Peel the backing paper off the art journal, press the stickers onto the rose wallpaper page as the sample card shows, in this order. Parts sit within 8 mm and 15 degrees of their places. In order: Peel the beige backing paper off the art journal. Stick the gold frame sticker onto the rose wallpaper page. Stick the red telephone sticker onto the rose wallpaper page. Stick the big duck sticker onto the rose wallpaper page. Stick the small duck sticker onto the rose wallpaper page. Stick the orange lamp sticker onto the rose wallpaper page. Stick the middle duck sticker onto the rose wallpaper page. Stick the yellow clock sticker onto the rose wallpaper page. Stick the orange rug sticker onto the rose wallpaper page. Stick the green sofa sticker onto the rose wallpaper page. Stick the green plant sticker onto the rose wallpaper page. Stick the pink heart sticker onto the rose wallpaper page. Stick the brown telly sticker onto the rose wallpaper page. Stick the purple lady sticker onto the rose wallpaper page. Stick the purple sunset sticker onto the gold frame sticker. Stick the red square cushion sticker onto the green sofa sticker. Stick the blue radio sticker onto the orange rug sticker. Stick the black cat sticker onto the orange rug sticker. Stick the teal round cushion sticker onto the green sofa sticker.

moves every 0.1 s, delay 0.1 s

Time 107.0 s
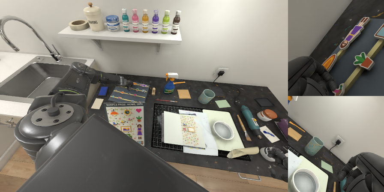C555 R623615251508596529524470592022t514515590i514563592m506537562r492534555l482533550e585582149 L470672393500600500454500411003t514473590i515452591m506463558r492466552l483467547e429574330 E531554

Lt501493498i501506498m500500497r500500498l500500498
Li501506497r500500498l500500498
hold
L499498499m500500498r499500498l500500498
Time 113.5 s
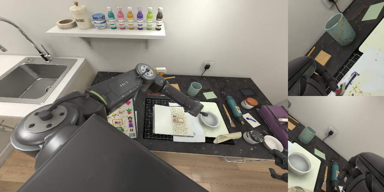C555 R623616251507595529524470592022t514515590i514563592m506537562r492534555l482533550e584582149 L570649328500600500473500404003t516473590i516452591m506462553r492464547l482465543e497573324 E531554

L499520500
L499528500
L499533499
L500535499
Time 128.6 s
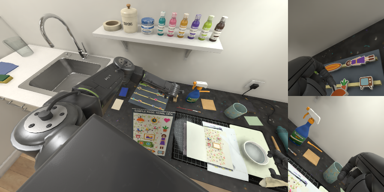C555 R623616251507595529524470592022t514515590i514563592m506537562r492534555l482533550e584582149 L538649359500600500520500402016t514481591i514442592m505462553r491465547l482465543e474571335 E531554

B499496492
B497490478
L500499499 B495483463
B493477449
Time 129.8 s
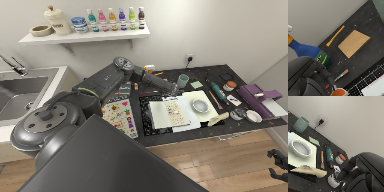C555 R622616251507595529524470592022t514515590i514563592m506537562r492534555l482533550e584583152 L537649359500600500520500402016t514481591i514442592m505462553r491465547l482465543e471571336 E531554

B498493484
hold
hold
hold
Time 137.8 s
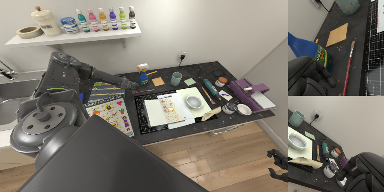C555 R623616251508595529524470592022t514515590i514563592m506537562r492534555l482533550e585582148 L483657373500600500441500419012t514478591i514443592m505463562r492467555l482467550e420562329 E531554

B507519537
B509526550
B510532561
B511536568
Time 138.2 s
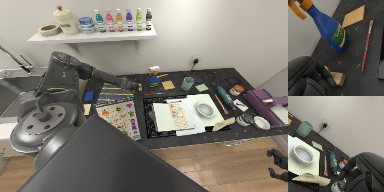C555 R623616251507595529524470592022t514515590i514563592m506537562r492534555l482533550e584583146 L482657373500600500441500419012t514478591i514443592m505463562r492467555l482467550e423562330 E531554

B512537571
B512537570
B511535566
B509530559
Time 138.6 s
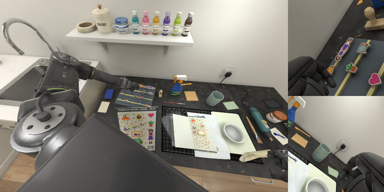C555 R623616250508596529524470592022t514515590i514563592m506537562r492534555l482533550e585582148 L483657372500600500441500419012t514478591i514443592m505463562r492467555l482467550e420562328 E531554

B507524548
B506517534
B504510518
hold
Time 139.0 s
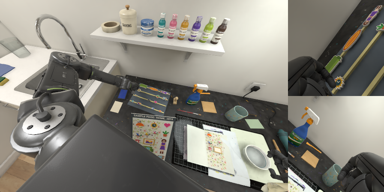C555 R623616250508596528524470592022t514515590i514563592m506537562r492534555l482533550e585582147 L483657372500600500441500419012t514478591i514443592m505463562r492467555l482467550e422562328 E531554

hold
hold
hold
hold
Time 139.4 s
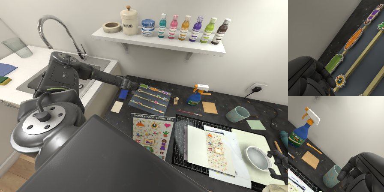C555 R623616251507595529524470592022t514515590i514563592m506537562r492534555l482533550e584583149 L483657373500600500441500419012t514478591i514443592m505463562r492467555l482467550e419562329 E531554

hold
hold
hold
L500505499
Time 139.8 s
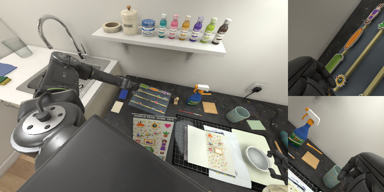C555 R623616251508596529524470592022t514515590i514563592m506537562r492534555l482533550e585582149 L483657372500600500441500419012t514478591i514443592m505463562r492467555l482467550e420562329 E531554

L499513500
L499524500
L498531500
L499532500
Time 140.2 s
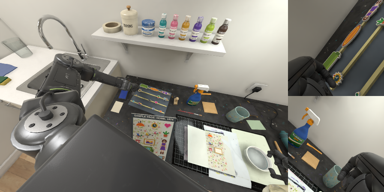C555 R623616251508596529524470592022t514515590i514563592m506537562r492534555l482533550e585582149 L483662373500600500441500419012t514478591i514443592m505463562r492467555l482467550e421564329 E531554

L499529500
L499522499
L499515499
L499509499
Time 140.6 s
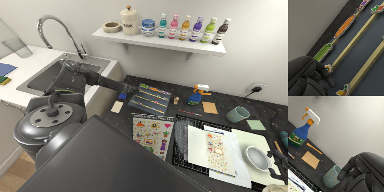C555 R623616251508596529524470592022t514515590i514563592m506537562r492534555l482533550e585582149 L483671373500600500441500419012t514478591i514443592m505463562r492467555l482467550e425572329 E531554

hold
hold
Lt501497500i501503500
Lt501495500i501505500
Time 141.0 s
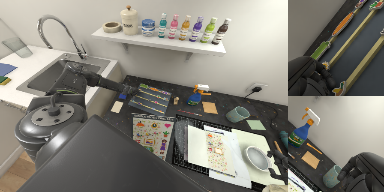C555 R623616251508596529524470592022t514515590i514563592m506537562r492534555l482533550e585583149 L483672373500600500441500419011t514478591i514443592m505463562r492467555l482467550e425573329 E531554

Li501505500
Li500505500
Lt499503500i500505500
Lt500503499i500501499
Lt500499498i500503498
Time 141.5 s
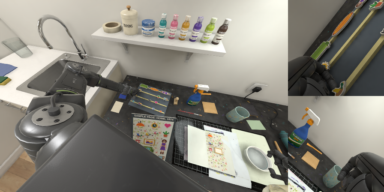C555 R623616251508596529524470592022t514515590i514563592m506537562r492534555l482533550e585582149 L483672373500600500441500419006t514475591i515449593m505463562r492467555l482467550e425573329 E531554

Lt501495498i501505497m500500498r500500498l500500498
Lt500494498i501506497m500500497l501500498
Lr500500497
L500499499t500494498i501507497m500500497l501500498
Lr500500498
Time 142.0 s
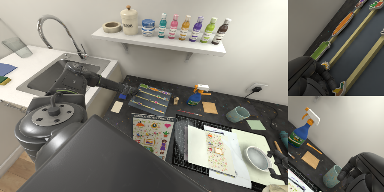C555 R623616251508596529524470592022t514515590i514563592m506537562r492534555l482533550e585582148 L483672373500600500441500419004t514473590i515450591m506463558r492467552l483467547e425573329 E531554

Lm500500497r500500498l500500498
Lr500500498l500500498
Lm500500497r500500498
hold
L499498499m500500498r500499498l500499498
L499493499
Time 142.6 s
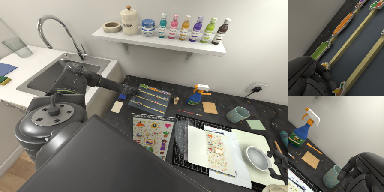C555 R623616251508596529524470592022t514515590i514563592m506537562r492534555l482533550e585583149 L483672373500600500441500419004t514473590i515450592m506463554r492467550l482467545e425573329 E531554

L500486499
L501473499m500499499r499499499l500499499
L505462498500499500500e491473503
L519459493500494500500e499476506
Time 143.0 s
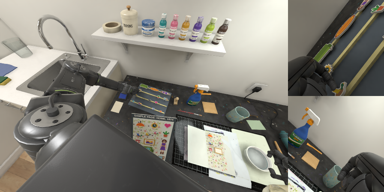C555 R623616251508596529524470592022t514515590i514563592m506537562r492534555l482533550e585583149 L483667373500600500441500419004t514473590i515451591m506463553r492466548l482465543e423568329 E531554

L537463486500488500500
L553473480500482500500t501494498r500499499
L563481477500479500500
L568487475500477500500e552513516
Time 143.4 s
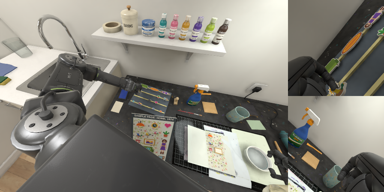C555 R623616251508596529524470592022t514515590i514563592m506537562r492534555l482533550e585582149 L495656369500600500452500412004t514473590i515451591m506462553r491465547l482465543e428566332 E531554

L570491474500476500500e563515515
L570493473500475500500e569518511
L568494474500475500500e573519506
L565495474500475500500e574516501
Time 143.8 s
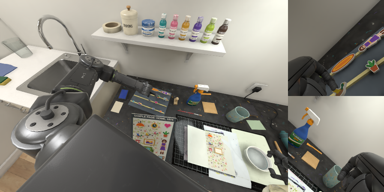C555 R623616251508596529524470592022t514515590i514563592m506537562r492534555l482533550e585583149 L516654361500600500477500403004t514473590i515451591m506462553r491464547l482465543e448571336 E531554

L561497476500476500500e577509497
L553498479501478500500e572501494
L544498483501481500500e563498491
L531498488501486500500e548497491
